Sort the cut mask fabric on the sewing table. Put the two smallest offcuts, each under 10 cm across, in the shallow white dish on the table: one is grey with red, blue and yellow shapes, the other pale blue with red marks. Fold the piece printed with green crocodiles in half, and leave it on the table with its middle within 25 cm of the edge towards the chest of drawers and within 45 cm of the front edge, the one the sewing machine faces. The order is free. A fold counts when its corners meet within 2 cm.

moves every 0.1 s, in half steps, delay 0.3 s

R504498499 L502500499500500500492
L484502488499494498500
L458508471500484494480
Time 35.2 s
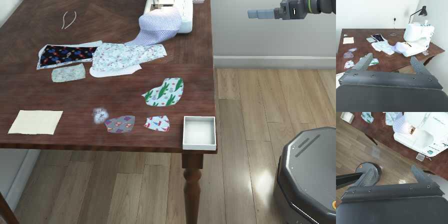C543 R575579587467590472447506585110e650560566 L557605468421529554554492584110e651568390

L429516455497474487500
L403522443495466480467
L392526438493462478500
L390524437490460475483
R504498501 L392522436488458474500
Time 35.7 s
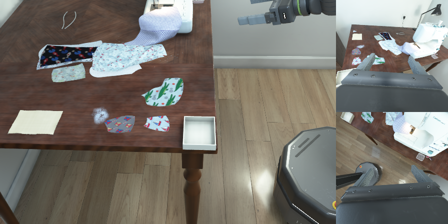C543 R575578586467590472447507585110e650560566 L539610457415540535533489594077e634568384

L394520436486456474488
L397518435488454472500
L399516433490454473492
L409510436494458476500
L427500447497462479500
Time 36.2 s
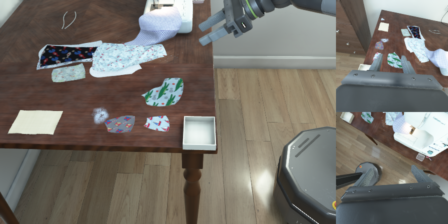C543 R575578587467590472447506585110e650560566 L511616441421561500496494600053e598563384

L457496465499474487500
L487496486499490496500
L503496497
hold
hold
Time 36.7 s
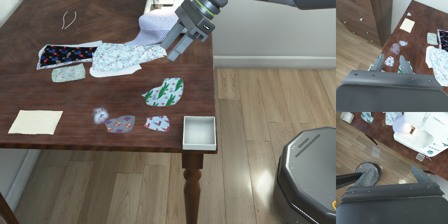C543 R575579587467590472447507585110e650560566 L494617429435573478468500595045e580558389

hold
R502500500
R502506499e498504501 L502504500e499512506
R504518499e498516501 L504516499e499524506
R504530499e498528501 L504528499e497536503
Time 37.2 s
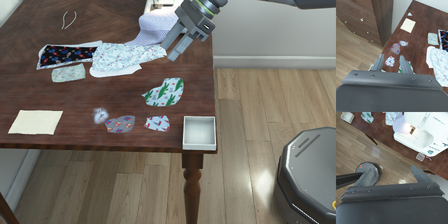C543 R575579587467590472447507585110e650560566 L495617429435572478468500595045e580558390

R504540499e498536501 L502540499e499544506
R502548500e500540500 L502548500e501552511
R502546500e498538500 L502546500e502550509
R504540499e498538500 L504538501e499546506
R504536499e498538501 L504536499e497542503
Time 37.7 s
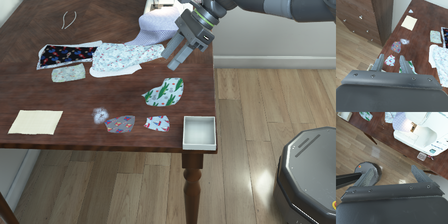C543 R575589587467590472447507585110e650569566 L495627429435572478468500595045e580568390

R504536499e498538501 L502536499e497544503
R502538499e498536501 L502536499e497544505
R502538500e498536501 L502536500e499544506
R502538500e498536501 L502538500e499544506
R504540501e498538501 L504540501e499544506
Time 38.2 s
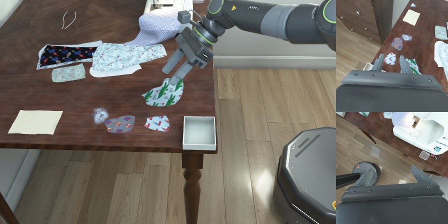C543 R575600587467590472447507585110e650580566 L495639429435572478468500595045e580580390

R504540499e498538501 L504538499e499544504
R504538499e498538501 L502536499e497542503
R502536499e498536501 L502536499e497542505
R502536499e498536501 L502536500e497542505
R502530499e497534503 L502528500e496538501
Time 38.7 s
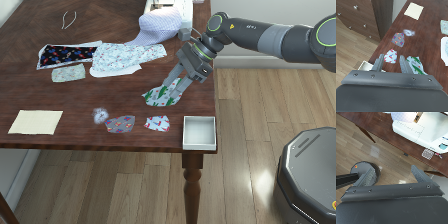C543 R575612587467590472447507585110e650592566 L495650429435572478468500595045e580591390

R504518499e495524505 L502516499e494526499
R504504501
hold
hold
L504500501
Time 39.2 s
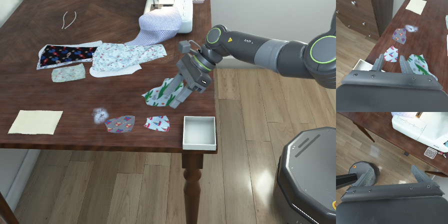C543 R575618587467590472447506585110e650600566 L495657429435572478468500595045e580598389

hold
L498502500
L487514495
L476530490
L463544484
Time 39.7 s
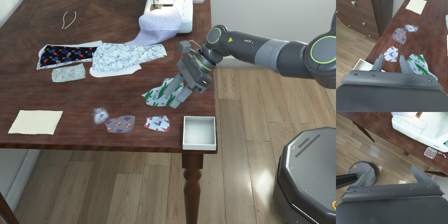C543 R575618587467590472447507585110e650600566 L494657429435572478468500595045e580598390

L457550483
L470550486
L485546492
L499536498
L502524500
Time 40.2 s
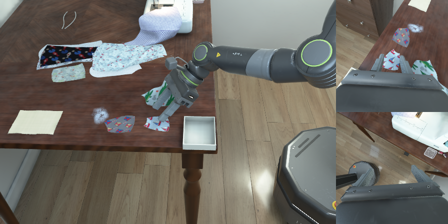C543 R575619587467590472447507585110e650600566 L485670425435573478468500595045e578605398

L502514500
L504512499
L504514499500498498500
hold
hold
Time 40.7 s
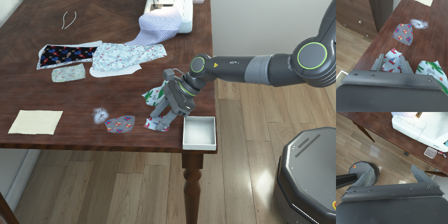C543 R576618587467590472447507585110e650600566 L484675425434572478468500595045e578608402

L504510499503500497490
L504508499503500497490
L504508499500498498490
L504510499500498498500
L505510497500500498490
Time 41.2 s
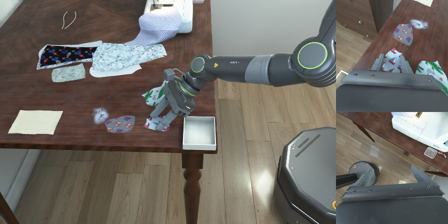C543 R576619587467590472447507585110e650599566 L484675425434572478468500595045e578608402

L505512497501500496490
L505510497501498496490
hold
L505508497
L505508497500500498490
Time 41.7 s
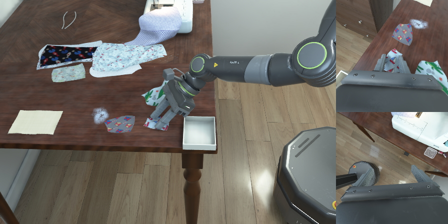C543 R576618587467590472447506585110e650599566 L484675425434572478468500595035e578608402

L505508495500500498490
L505508495500498498490
hold
L505508497500500498492
L505508497500500498492
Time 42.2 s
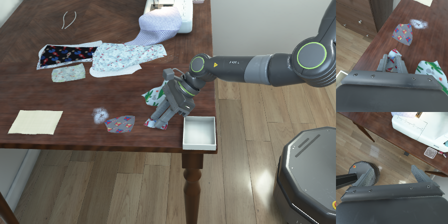C543 R576618587467590472447507585110e650599566 L484675425434572478468500595016e578608402

hold
hold
L505506497
hold
L505504497500498498495
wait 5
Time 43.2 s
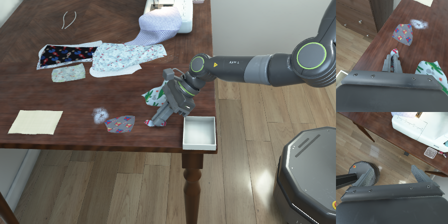C543 R575618587467590472447507585110e650600566 L484675425434572478468500595006e578608402

hold
L505488497
L505470495
L507446496
L518434494500498500500
L545444486500494500500
